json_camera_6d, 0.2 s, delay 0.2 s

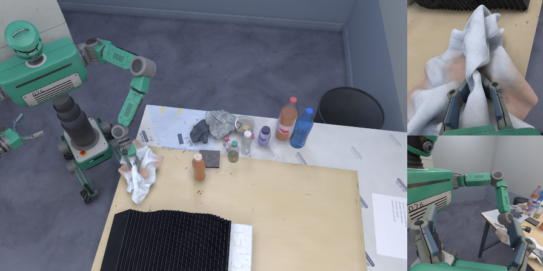R -763 -54 1503, 62 -64 47, 78 56 -26, 116. L -349 176 1737, 34 92 17, -90 38 -21, 4. Base. Camera 2366, -3 -54 -84
{"right": {"position": [-0.763, -0.054, 1.503], "rotation": [0.094, -0.527, -0.844, 0.782, 0.564, -0.265], "gripper": 0.116}, "left": {"position": [-0.349, 0.176, 1.737], "rotation": [0.256, 0.086, -0.963, -0.903, 0.376, -0.206], "gripper": 0.004}, "base": [0.000, 0.000, 0.000]}

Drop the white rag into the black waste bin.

{"right": {"position": [-0.763, -0.054, 1.503], "rotation": [0.095, -0.529, -0.844, 0.782, 0.564, -0.266], "gripper": 0.116}, "left": {"position": [-0.337, 0.119, 1.776], "rotation": [0.258, 0.089, -0.962, -0.904, 0.374, -0.208], "gripper": 0.006}, "base": [0.000, 0.000, 0.000]}
